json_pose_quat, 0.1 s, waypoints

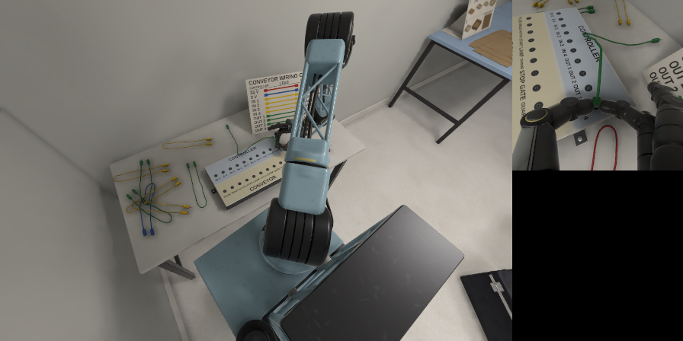R 518 -372 67, 37 63 -68, 86 -51 -1, 7, tips 0 -18 157, 30 94 176, 0 12 160, -30 94 177. Base. Head -37 58. Camera -5 162 970, 43 -32 -85, -60 -80 0
{"arm": {"position": [0.518, -0.372, 0.067], "rotation": [0.202, -0.797, -0.451, -0.347], "gripper": 0.007, "thumb": [0.000, -0.018, 0.157], "index": [0.030, 0.094, 0.176], "middle": [0.000, 0.012, 0.160], "ring": [-0.030, 0.094, 0.177]}, "base": [0.000, 0.000, 0.000], "head": [-0.646, 1.009]}

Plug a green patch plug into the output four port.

{"arm": {"position": [0.518, -0.371, 0.063], "rotation": [0.200, -0.798, -0.454, -0.343], "gripper": 0.000, "thumb": [0.000, -0.009, 0.152], "index": [0.030, 0.094, 0.177], "middle": [0.000, -0.002, 0.152], "ring": [-0.030, 0.095, 0.176]}, "base": [0.000, 0.000, -0.001], "head": [-0.634, 1.009]}
